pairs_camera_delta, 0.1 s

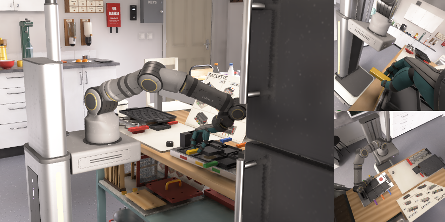R 109 139 1545, -31 95 9, -63 -28 72, 11, tips 13 27 104, 20 50 105, 5 51 105. Base. Camera 1409, 0 -98 -22

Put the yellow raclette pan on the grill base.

position x=-1 y=+5 z=+1 rotation rx=+0.0 ry=-1.0 rz=+0.3 grip=-11 thumb thumb_x=+2 thumb_y=+16 thumb_z=-6 index index_x=-2 index_y=-9 index_z=-3 middle middle_x=+0 middle_y=-7 middle_z=-3 | base forward=+0 left=+0 turn_left=+0.0
